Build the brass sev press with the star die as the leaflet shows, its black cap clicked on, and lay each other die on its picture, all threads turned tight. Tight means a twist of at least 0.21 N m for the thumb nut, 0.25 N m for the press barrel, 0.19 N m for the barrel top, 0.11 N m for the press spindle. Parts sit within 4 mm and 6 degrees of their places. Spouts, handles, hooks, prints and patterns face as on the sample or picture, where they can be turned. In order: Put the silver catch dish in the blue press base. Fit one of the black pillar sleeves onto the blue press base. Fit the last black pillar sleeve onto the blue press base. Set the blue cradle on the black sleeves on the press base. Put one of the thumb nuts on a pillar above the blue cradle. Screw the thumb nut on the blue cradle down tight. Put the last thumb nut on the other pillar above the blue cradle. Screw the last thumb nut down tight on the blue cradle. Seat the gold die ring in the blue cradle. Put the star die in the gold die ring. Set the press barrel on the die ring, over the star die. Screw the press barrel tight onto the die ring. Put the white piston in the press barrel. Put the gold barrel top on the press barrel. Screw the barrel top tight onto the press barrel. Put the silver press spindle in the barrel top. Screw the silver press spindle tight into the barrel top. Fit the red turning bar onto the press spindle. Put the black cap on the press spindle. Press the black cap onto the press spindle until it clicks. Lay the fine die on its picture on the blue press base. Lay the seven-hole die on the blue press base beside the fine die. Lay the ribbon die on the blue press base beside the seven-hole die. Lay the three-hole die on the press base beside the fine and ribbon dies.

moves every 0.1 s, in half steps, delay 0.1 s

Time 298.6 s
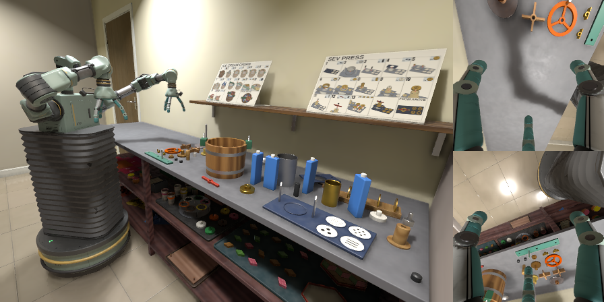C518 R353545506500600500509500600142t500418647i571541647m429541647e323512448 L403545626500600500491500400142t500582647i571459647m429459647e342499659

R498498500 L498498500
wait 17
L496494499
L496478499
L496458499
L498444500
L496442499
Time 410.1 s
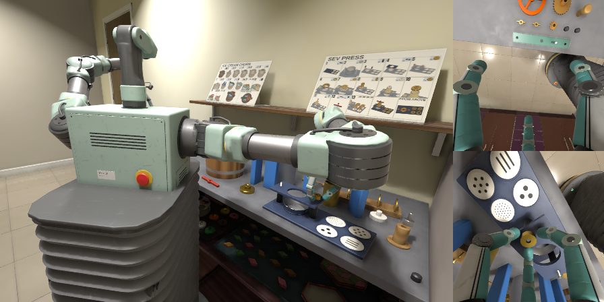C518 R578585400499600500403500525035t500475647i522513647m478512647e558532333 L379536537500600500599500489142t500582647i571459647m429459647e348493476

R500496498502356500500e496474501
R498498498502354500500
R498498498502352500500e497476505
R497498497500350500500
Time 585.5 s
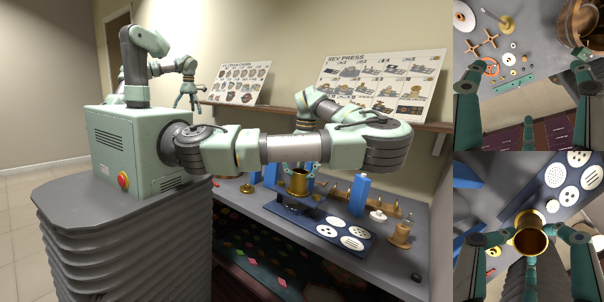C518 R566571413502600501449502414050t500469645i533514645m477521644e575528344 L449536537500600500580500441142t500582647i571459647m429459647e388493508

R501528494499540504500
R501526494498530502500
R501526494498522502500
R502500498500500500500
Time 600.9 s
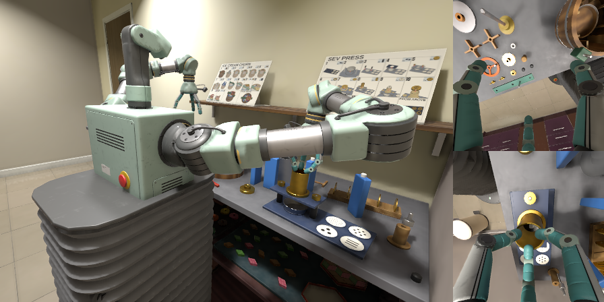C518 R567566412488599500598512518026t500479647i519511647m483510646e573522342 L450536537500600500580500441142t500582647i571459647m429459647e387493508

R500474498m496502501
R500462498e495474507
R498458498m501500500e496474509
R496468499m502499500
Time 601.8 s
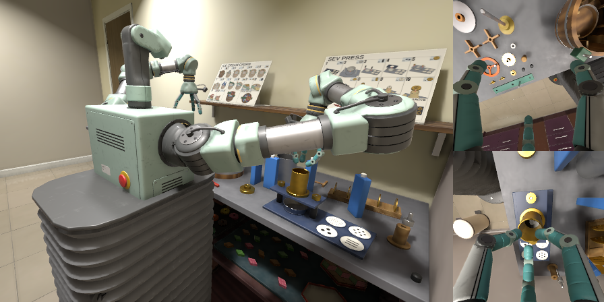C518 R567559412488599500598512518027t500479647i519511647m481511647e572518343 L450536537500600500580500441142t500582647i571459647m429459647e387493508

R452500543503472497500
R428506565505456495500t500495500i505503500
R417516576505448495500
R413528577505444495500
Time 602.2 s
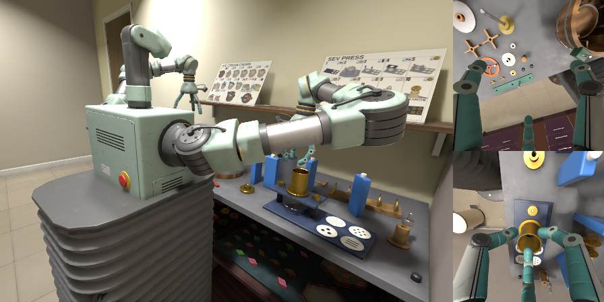C518 R559560419490599500593509534039t500472647i524514647m476514647e573516349 L450536537500600500580500441142t500582647i571459647m429459647e387493508

R413538577505444495500
R418548572505444493500
R419556569505444493500
R423564566505444493500
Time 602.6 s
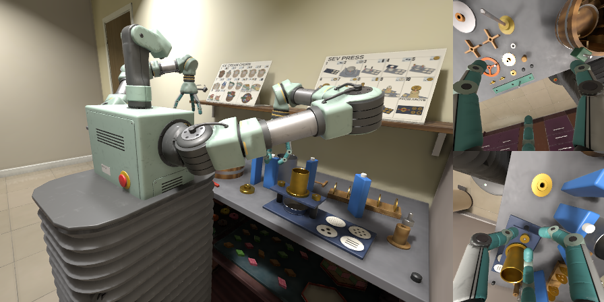C518 R546566431493600499580506560040t500472647i524514647m475514647e574514366 L450536537500600500580500441142t500582647i571459647m429459647e387493508

R426568566505446495500
R433566558503450495500
R441560550503456495500
R453548539503464495500
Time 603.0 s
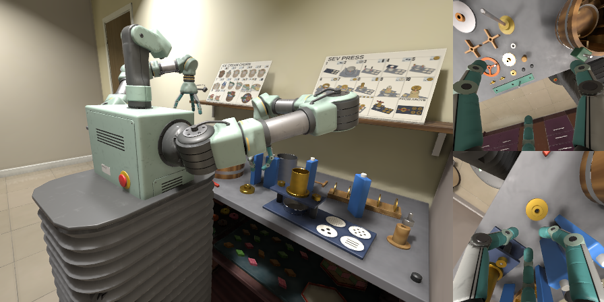C518 R532579444498600500553501585040t500472647i525514647m475514647e573516384 L450536537500600500580500441142t500582647i571459647m429459647e387493508

R464536531501472496500
R479520517502484498500
R489508507
hold
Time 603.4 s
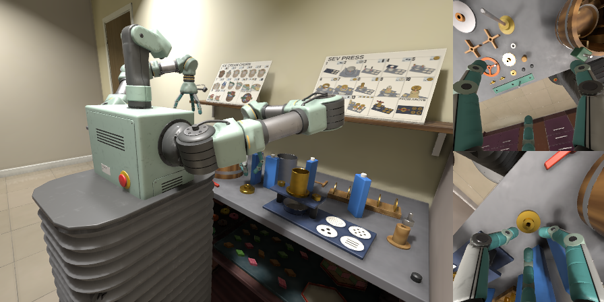C518 R527586449500600500539500592040t500472647i525514647m475514647e571518395 L450536537500600500580500441142t500582647i571459647m429459647e387493508

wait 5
R502498498
hold
hold
R502498498
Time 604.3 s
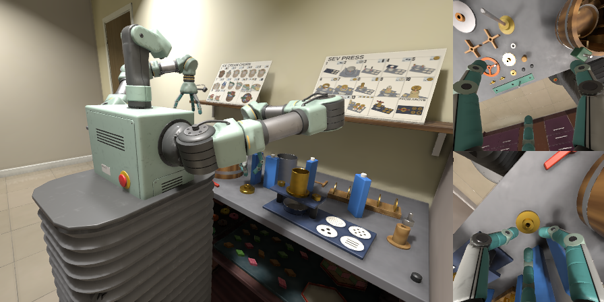C518 R527586449500600501539499592040t500472647i525514647m475514647e571519395 L450536537500600500580500441142t500582647i571459647m429459647e387493508

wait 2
R499518496
R501542496
R501564496498498500500
R502572498
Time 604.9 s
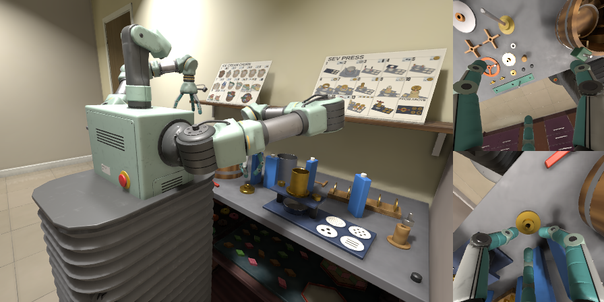C518 R527589449500600500539499592040t500472647i525514647m475514647e571520395 L450536537500600500580500441142t500582647i571459647m429459647e387493508

R502564498
R500552498
R500530498
hold
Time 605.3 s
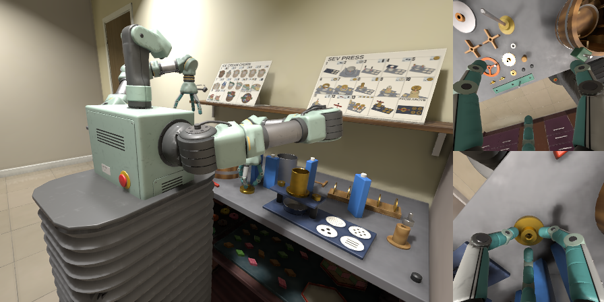C518 R527600449500600500538500592040t500472647i525514647m475514647e572527397 L450536537500600500580500441142t500582647i571459647m429459647e387493508

hold
hold
hold
Rt500505500i496497500m505497500
hold
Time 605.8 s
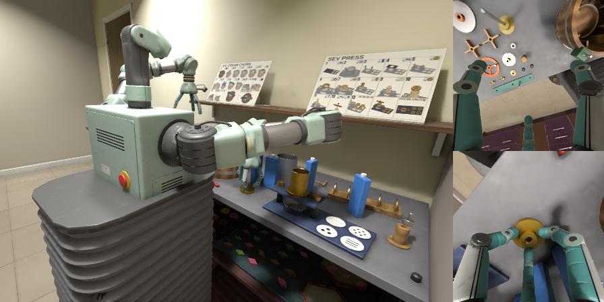C518 R527602449500600500538500592040t500472647i524514647m475514647e572529397 L450536537500600500580500441142t500582647i571459647m429459647e387493508

Rt500505500i495498500
Rt500505500i495498500m506497499
Rt500505500i495498500m506497499
Rt500505500i495497500
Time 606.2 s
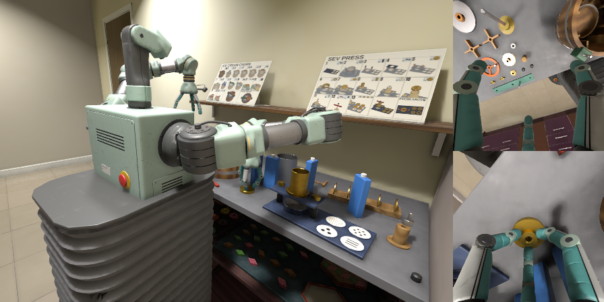C518 R527602449500600500538500592029t500479647i519512647m480511647e572528397 L450536537500600500580500441142t500582647i571459647m429459647e387493508

Rt500500499i499499500m505498500
Rt500504498i496496498m504498499
Rt500511495i488492493m511494494
Rt500517492i481488489m518490489
Rt500518492i479488488m519489488
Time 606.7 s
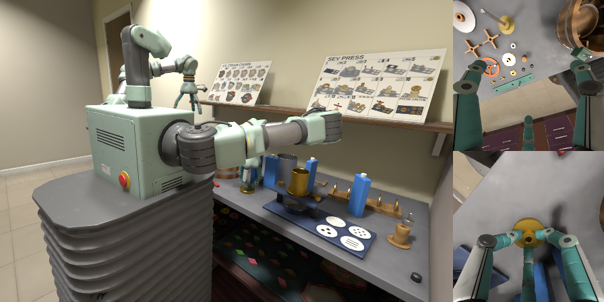C518 R527602449500600500538500592024t500480647i518511647m483509647e572529397 L450536537500600500580500441142t500582647i571459647m429459647e387493508

Rt500517492
Rm518490489
hold
hold
R505470495500502500500
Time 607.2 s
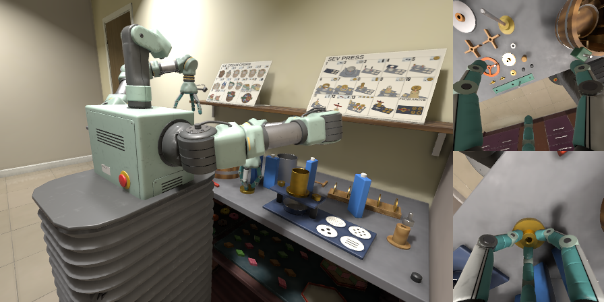C518 R527602449500600500538500592022t500481646i517511646m484509646e572529397 L450536537500600500580500441142t500582647i571459647m429459647e387493508

R510442490500504500500
R522408479502510500500
R532390468502516500500i480486488
R546380457502522500500
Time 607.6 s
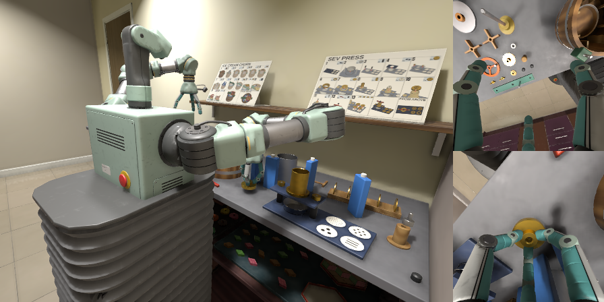C518 R529595448500600500541500591022t500482646i517511646m484509646e573524394 L450536537500600500580500441142t500582647i571459647m429459647e387493508

R556382449502526500500
R565388441502530500500
R570396435502532500500
R577404430502534500500
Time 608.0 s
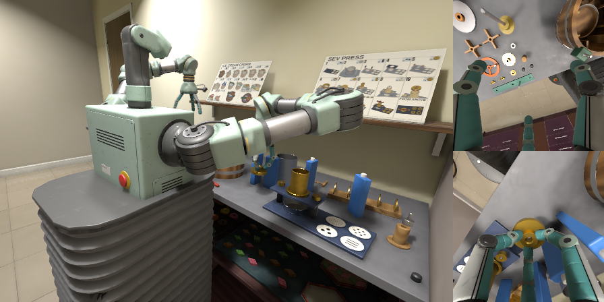C518 R538575440500600502553498585022t500481646i517511646m484509646e574514378 L450536537500600500580500441142t500582647i571459647m429459647e387493508

R582414426502536500500
R587428419500534500500
R592444416498532500500
R592466416496526501500
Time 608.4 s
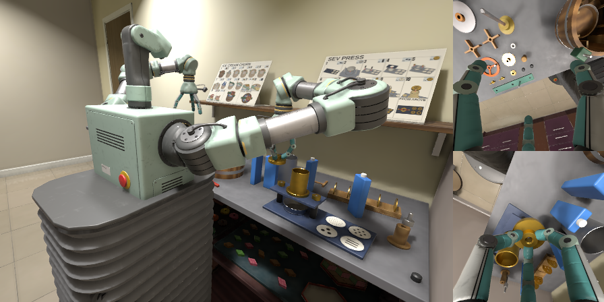C518 R552560427500600503570498572022t500481646i517511646m484509646e573510359 L450536537500600500580500441142t500582647i571459647m429459647e387493508

R589484421496520501500
R574498434496512501500
R556502449496508499500
R532502470
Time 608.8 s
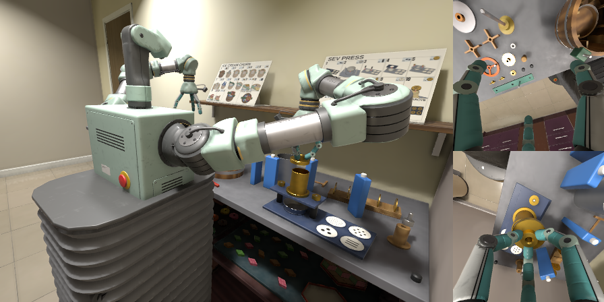C518 R567556414499600502579500562022t500481646i517511646m484509646e571514344 L450536537500600500580500441142t500582647i571459647m429459647e387493508

hold
hold
hold
hold
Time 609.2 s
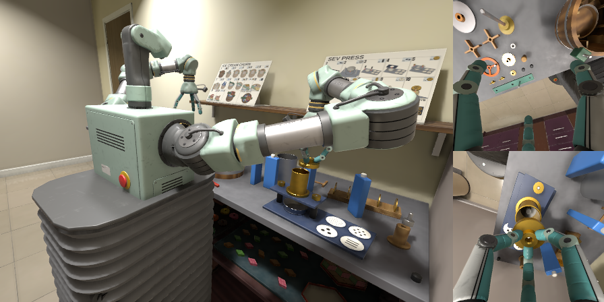C518 R572557410499600500580500560022t500481646i517511646m484509646e571515341 L450536537500600500580500441142t500582647i571459647m429459647e387493508

hold
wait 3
R496496501
hold
Rt500516493i480486488m519491490
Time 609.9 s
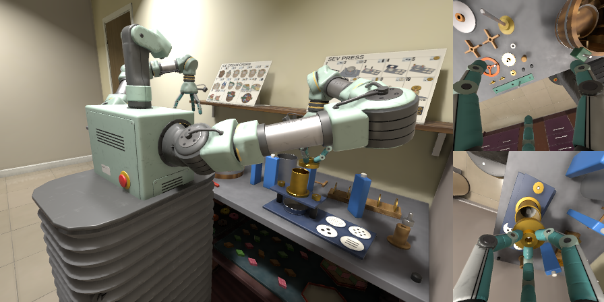C518 R572557410500600500580500560022t500481646i517511646m484509646e571515342 L450536537500600500580500441142t500582647i571459647m429459647e387493508

hold
hold
R482504502
R469514507
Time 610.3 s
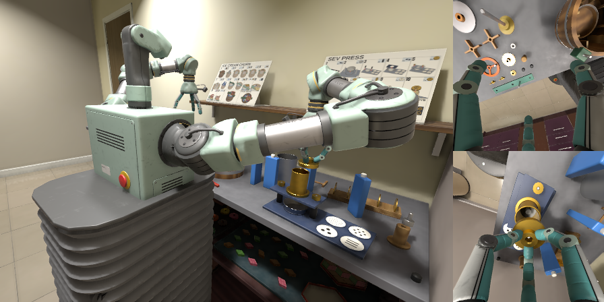C518 R572557410500600500580500560022t500481646i518511646m484509646e571515342 L450536537500600500580500441142t500582647i571459647m429459647e387493508

R465522508
R473522506
R484520503
R492514502
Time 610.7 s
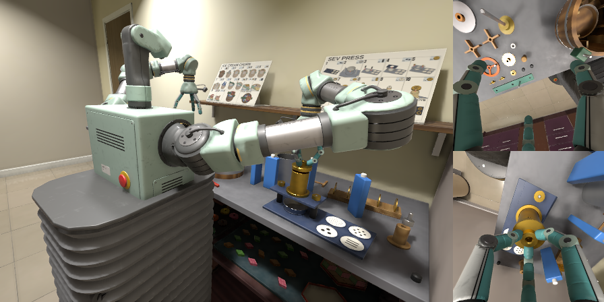C518 R567561412500600500580500561022t500481646i518511646m484509646e572516343 L450536537500600500580500441142t500582647i571459647m429459647e387493508

R496508499
R498502498
hold
hold
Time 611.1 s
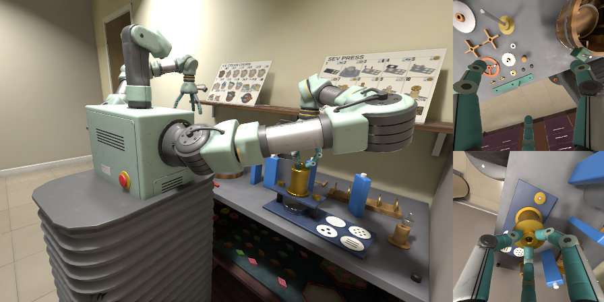C518 R566563412500600500580500560022t500481646i518511646m484509646e572517343 L450536537500600500580500441142t500582647i571459647m429459647e387493508

hold
R498504498500528500500t501515493i481488489m516491491
R496508499500560500500t501514493i482488490
R496508499500600502500t501513494i483489491m515492492e503508503
R496506501500624502500i484489491e503508505
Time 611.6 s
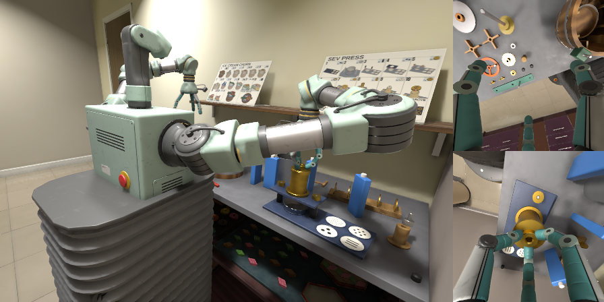C518 R566563412500600500587500549022t500482646i517511646m484510646e572518343 L450536537500600500580500441142t500582647i571459647m429459647e387493508

R496506501500640500500m514492492
R496506501498644500500t501512495i485489492
R497504503498646500500t501511495
R498504502500646500500
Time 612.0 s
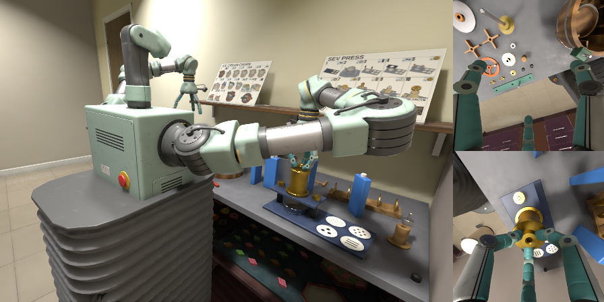C518 R566564412500600501599500485022t500482646i517511646m484510646e573519343 L450535537500600500580500441142t500582647i571459647m429459647e388493508

R498504502500648500500
R498504502500648500500
R500504502500648502500
R500504502498646500500e504506507
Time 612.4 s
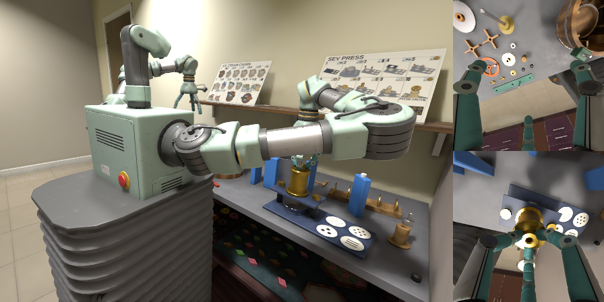C518 R566564412500600501543501410023t500482646i517511646m484510646e573521344 L450536537500600500580500441142t500582647i571459647m429459647e388493508

R500504500498646500500
R500504500498646500500
R502506500500646502500
R502506500500646502500t501511495i485490492m513491493
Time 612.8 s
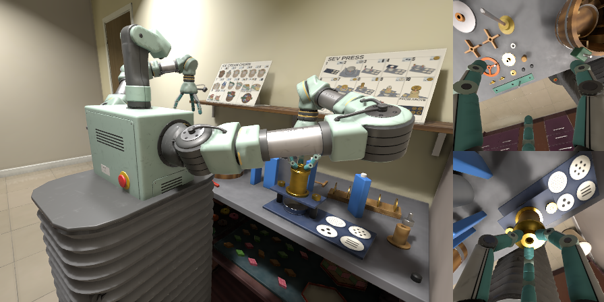C518 R566564413501600500459500409023t500482646i518511646m484510646e574522345 L450536537500600500580500441142t500582647i571459647m429459647e388493508

R502504498500646500500
R502506498500648500500
R502504498500648500500
R502504498500648502500
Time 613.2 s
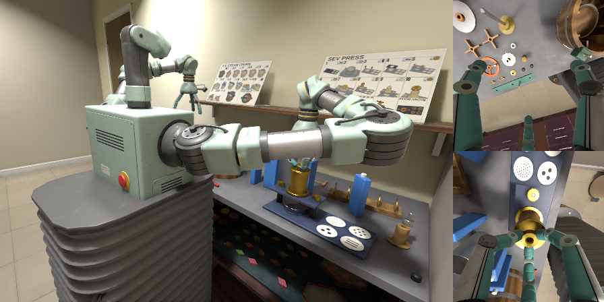C518 R566564413501600500404501472023t500482646i518511646m484510646e575525346 L450536537500600500580500441142t500582647i571459647m429459647e388493508

R499504496500646502500
R499504496500646500500
R499504496500646500500e503514505
R497504497500646500500
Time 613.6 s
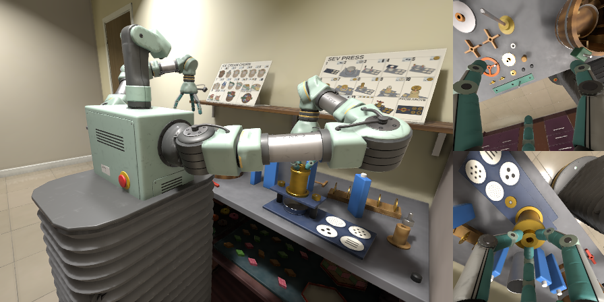C518 R567564412500600500417500556023t500482646i518511646m484510646e575528346 L450536537500600500580500441142t500582647i571459647m429459647e387493508

R497504497500646500500
R497504497500644500500
R497504497500628502500
R497504497500604502500
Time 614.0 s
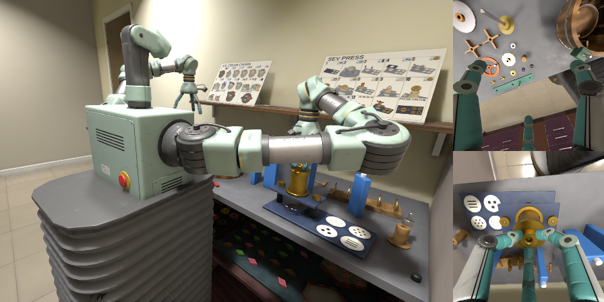C518 R567564412500600499488501599023t500481646i518511646m484510646e576530347 L450536537500600500580500441142t500582647i571459647m429459647e387493508

R497504497500566500500t501511495i484491493m513491493
hold
hold
R498504498500502500500
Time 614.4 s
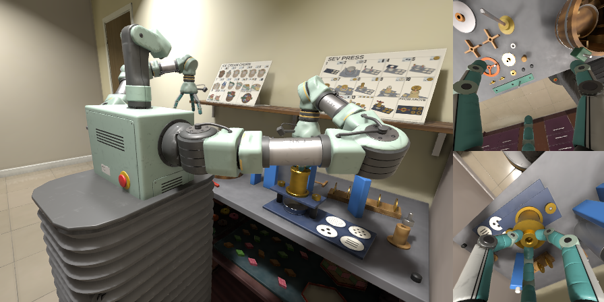C518 R566564412500600500535500594023t500481646i517511646m484509646e576532348 L450536537500600500580500441142t500582647i571459647m429459647e387493508

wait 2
R498500498t501509497i488493495m510493495
R498496498500496500500t500503499i496498499m503498499
R496494501500472500500t500499500i501500500m499500500
R496492501500440500500t500498500i502501500m498501500
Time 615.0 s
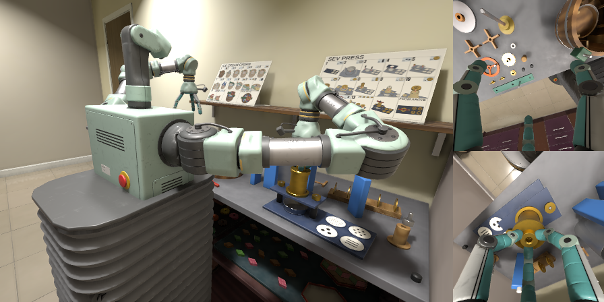C518 R566564412500600500536500593023t500481646i517511646m484509646e576532348 L450536537500600500580500441142t500582647i571459647m429459647e387493508

R496492501500402500500t500497500i503501500m498502500
R498494498500376500500t500496499i504502499m498503499
R498496498500362500500
R498498498502356500500i502501500m498501500
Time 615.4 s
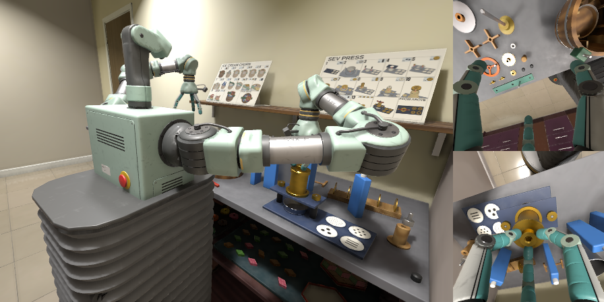C518 R566563412500600500488500599030t500477646i520513646m481511646e576530348 L450536537500600500580500441142t500582647i571459647m429459647e387493508

R498498498502354500500t500498501m498501501
R498498498502354500500m498501501
R498496498500354500500
R498496500500354498500
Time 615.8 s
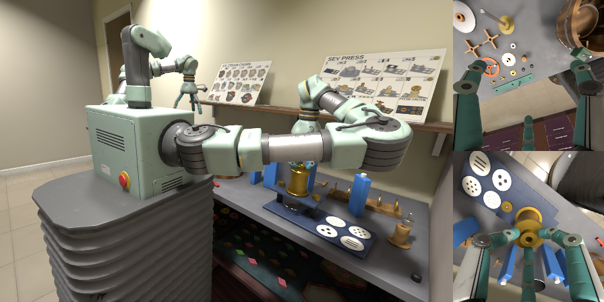C518 R566563412500600500417500556035t500474647i522514646m478512646e575527346 L450536537500600500580500441142t500582647i571459647m429459647e387493508

R498498500500354498500
R498498500500356500500e496478499
R498498498500356500500
R498496498500356500500
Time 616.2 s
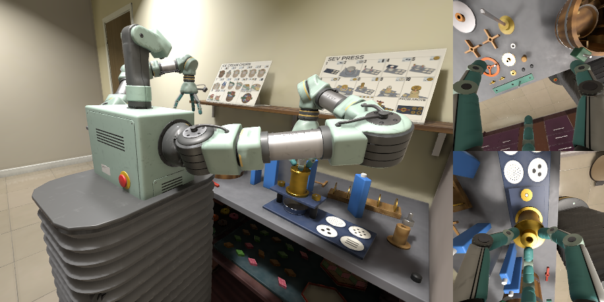C518 R566563412500600500404500472036t500474647i522514646m478513646e574525346 L450536537500600500580500441142t500582647i571459647m429459647e387493508

R498496498500354500500
R498496498500354500500
R498498498500354500500
R500498498502354500500
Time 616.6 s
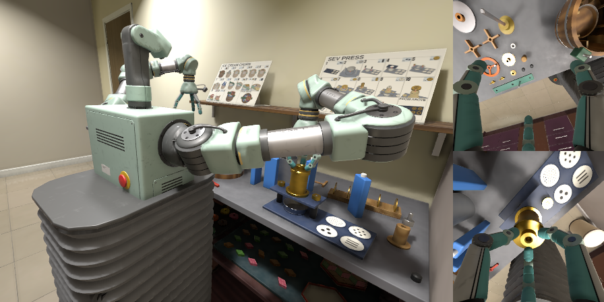C518 R566563412500600500459500409036t500474647i522514646m478513646e574522345 L450536537500600500580500441142t500582647i571459647m429459647e387493508

R498498498500354500500
R498496498500354500500
R498498498500356500500
R500496498500356500500
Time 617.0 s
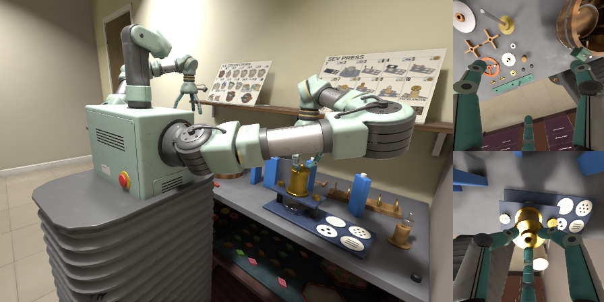C518 R566563412500600500543500410036t500474647i522514646m478513646e573520344 L450536537500600500580500441142t500582647i571459647m429459647e387493508

R500498498500354500500
R498496498500354500500
R498498498500354500500e496484501
R498498498500358500500
